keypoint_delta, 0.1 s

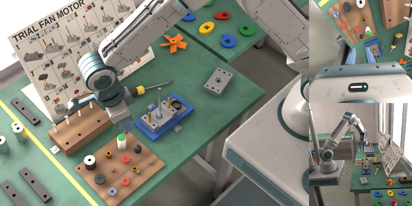R -72 938 677, 22 97 9, -39 1 92, 29. Base. Camera 1117, 0 78 62, 100 0 0

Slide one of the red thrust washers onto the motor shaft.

R486546483511497508507497506 B500500500
